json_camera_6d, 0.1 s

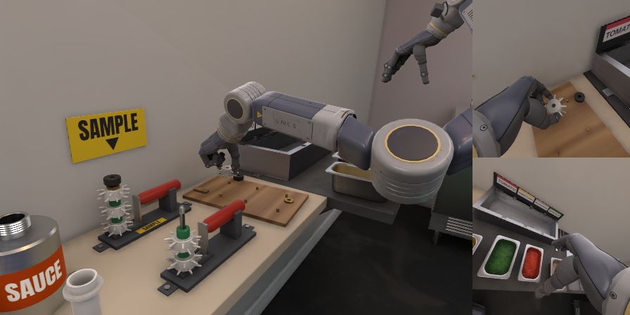R 504 -234 892, -1 95 30, -61 -25 76, 96, tips 15 -12 123, 21 106 124, 4 106 125, -13 107 122, -28 104 102. L -25 26 774, 20 80 57, 82 19 -54, 16, tips 15 -24 124, 16 -67 125, 6 -44 70, -10 -40 62, -21 -40 56. Base. Camera 1133, 2 -95 -30
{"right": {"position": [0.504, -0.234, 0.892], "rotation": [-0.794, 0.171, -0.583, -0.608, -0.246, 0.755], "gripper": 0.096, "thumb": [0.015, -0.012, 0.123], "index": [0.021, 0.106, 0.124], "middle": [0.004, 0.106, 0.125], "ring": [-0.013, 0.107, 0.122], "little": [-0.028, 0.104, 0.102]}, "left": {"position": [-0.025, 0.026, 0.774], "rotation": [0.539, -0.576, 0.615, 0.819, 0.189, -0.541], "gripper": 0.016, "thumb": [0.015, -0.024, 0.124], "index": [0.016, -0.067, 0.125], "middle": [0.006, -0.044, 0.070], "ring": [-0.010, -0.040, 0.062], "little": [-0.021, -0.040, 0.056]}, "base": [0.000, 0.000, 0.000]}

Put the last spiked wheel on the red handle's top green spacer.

{"right": {"position": [0.504, -0.234, 0.891], "rotation": [-0.794, 0.171, -0.583, -0.608, -0.248, 0.755], "gripper": 0.096, "thumb": [0.015, -0.012, 0.123], "index": [0.021, 0.106, 0.124], "middle": [0.004, 0.106, 0.125], "ring": [-0.013, 0.107, 0.122], "little": [-0.028, 0.104, 0.102]}, "left": {"position": [-0.032, 0.013, 0.728], "rotation": [0.500, -0.585, 0.639, 0.847, 0.174, -0.503], "gripper": 0.001, "thumb": [0.015, -0.030, 0.123], "index": [0.016, -0.060, 0.124], "middle": [0.006, -0.044, 0.067], "ring": [-0.010, -0.040, 0.059], "little": [-0.021, -0.040, 0.054]}, "base": [0.000, 0.000, 0.000]}
